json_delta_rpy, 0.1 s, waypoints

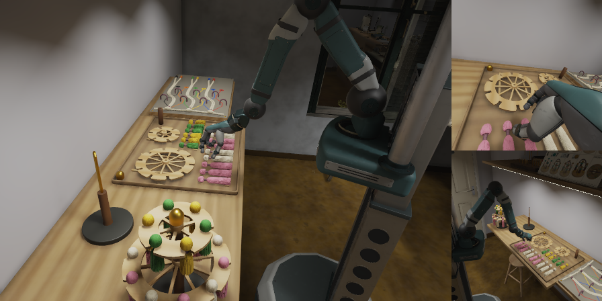R 518 174 86, 9 41 -91, 98 -21 0, 22, tips 15 21 124, 16 72 125, 6 43 74. Base. Camera 67 991 658, 36 -78 -51, -89 -45 6

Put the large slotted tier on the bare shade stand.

{"arm": {"position": {"x": 40.3, "y": 9.3, "z": 0.3}, "rotation": {"roll": -0.2, "pitch": -0.1, "yaw": -0.1}, "thumb": {"thumb_x": -0.8, "thumb_y": 0.5, "thumb_z": -0.4}, "index": {"index_x": -0.1, "index_y": 0.2, "index_z": 0.0}, "middle": {"middle_x": 0.0, "middle_y": -0.3, "middle_z": 0.2}}}
